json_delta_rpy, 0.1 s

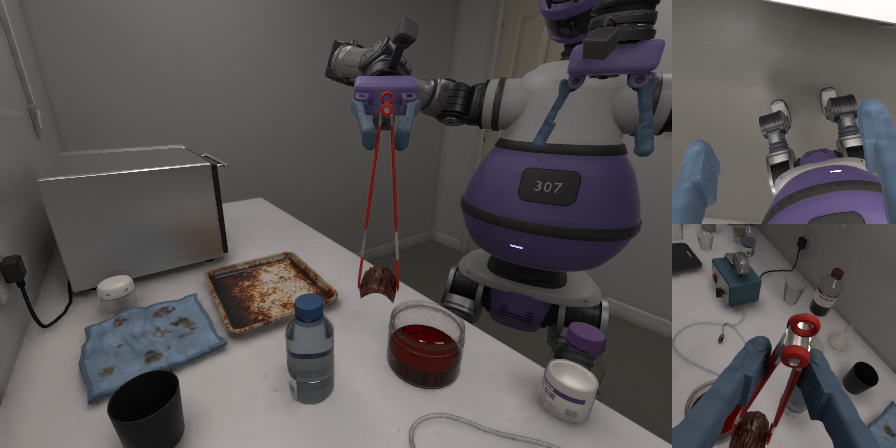R 674 -195 310, 81 39 -44, 44 -90 0, 21. L 479 23 294, 0 0 -100, 0 -100 0, 100. Camera 1048 -32 346, -79 -50 -35, -53 85 0

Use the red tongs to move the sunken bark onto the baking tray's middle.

{"right": {"position": {"x": -1.8, "y": -23.0, "z": -0.1}, "rotation": {"roll": 0.0, "pitch": 0.0, "yaw": -1.1}, "grip": 0.12}}
